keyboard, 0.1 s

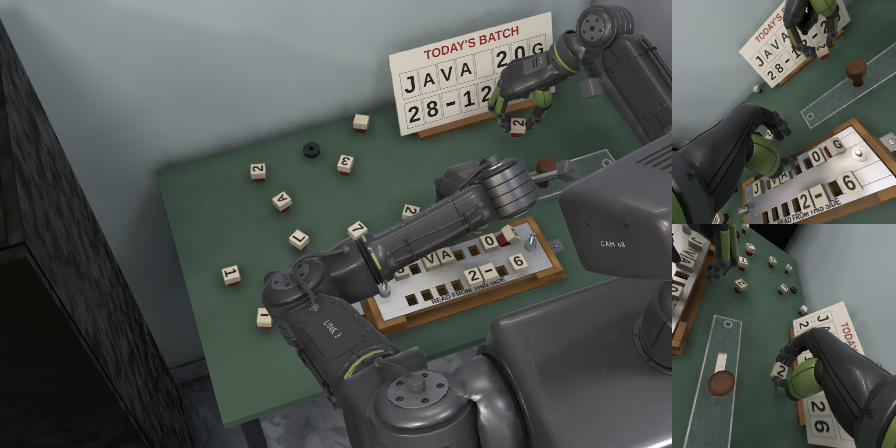R 252 1047 951, 1 100 -1, -99 2 13, 21, tips 15 28 124, 23 64 125, 6 64 125, -10 41 58, -21 40 52. L 155 1044 758, -1 100 -1, 32 0 -95, 31, tips 15 -24 124, 24 -70 125, 6 -70 125, -10 -41 62, -22 -40 55. Base. Camera 1130, -4 81 58, 100 5 0

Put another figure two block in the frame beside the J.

R> a8 r5 s18 e5 x15 ring -1 1 -1 L> a23 r1 w10 e1
